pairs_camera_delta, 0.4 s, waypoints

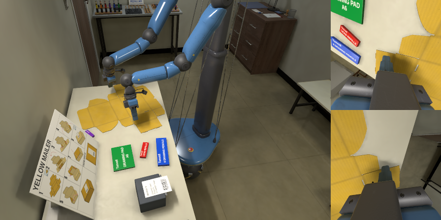R -380 -171 1514, -17 51 84, -49 -79 38, 0. L -173 46 1266, 14 91 38, -37 -31 88, 0. Base. Camera 929, 2 -76 -65

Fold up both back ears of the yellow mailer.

R: position x=-3 y=+16 z=+22 | L: position x=-30 y=+21 z=+7 | base forward=+0 left=+0 turn_left=+0.0
